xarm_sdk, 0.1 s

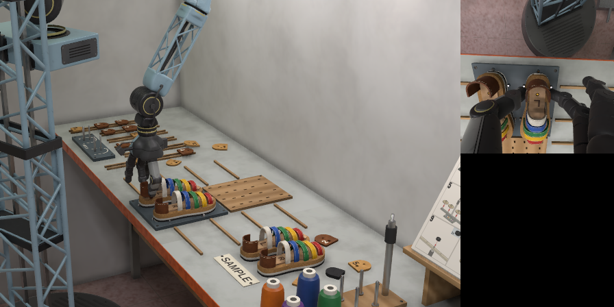R 201 -274 74, -1 1 -100, 43 90 1, 37, tips 0 -30 175, 30 95 176, 0 30 178, -30 95 177. Base. Camera -1354 -1748 1020, 75 56 -36, 60 -80 1
arm.set_servo_cartesian([200.9, -274.4, 73.6, 179.6, -0.6, 154.8])
arm.set_gripper_position(208)
arm.move_thumb(0.0, -30.4, 174.8)
arm.move_index(30.3, 94.9, 176.3)
arm.move_middle(0.0, 30.2, 177.6)
arm.move_ring(-30.3, 94.6, 176.6)
base.move(0.0, 0.0, 0.0)

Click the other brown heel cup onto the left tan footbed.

arm.set_servo_cartesian([200.5, -274.0, 67.3, 179.6, -0.6, 154.9])
arm.set_gripper_position(124)
arm.move_thumb(0.0, 3.5, 161.0)
arm.move_index(30.3, 94.8, 176.4)
arm.move_middle(0.0, -20.8, 150.6)
arm.move_ring(-30.3, 94.3, 176.8)
